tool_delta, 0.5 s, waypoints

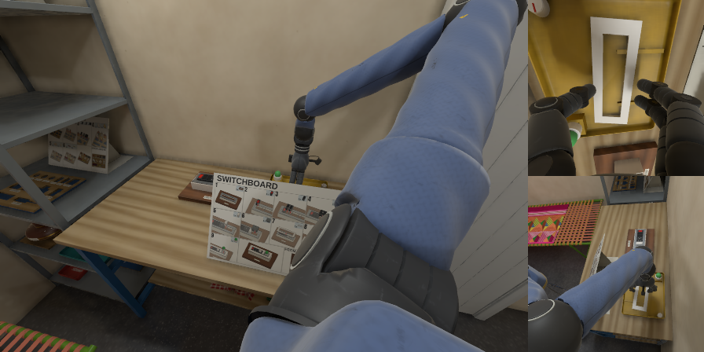R 147 582 708, -4 99 -12, -31 -12 -94, 67, tips 0 -46 177, 15 44 178, -15 44 178. Head -58 36. Camera 649, 0 59 81, 100 0 0

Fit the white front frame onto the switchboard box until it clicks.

R500496530500500500501t500500500i500500500m500501500 E501500
